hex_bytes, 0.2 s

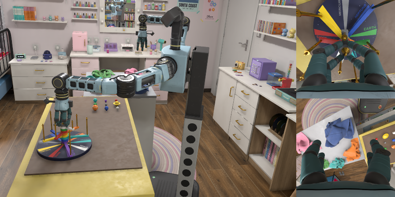R -27 394 2138, 0 100 0, -22 0 -98, 112, tips 19 -66 131, 19 66 131, -19 66 131, -19 -66 131. L -389 625 1232, 0 100 0, 7 0 100, 10, tips 19 12 131, 19 -14 131, -19 -11 130, -19 10 130. Base. Camera 766, 2 36 93, 100 -5 0

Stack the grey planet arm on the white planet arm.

800800800800800800000800800800800800800800800800800800800800800800800800800FFF80080080080080E800800800800800800800800800800
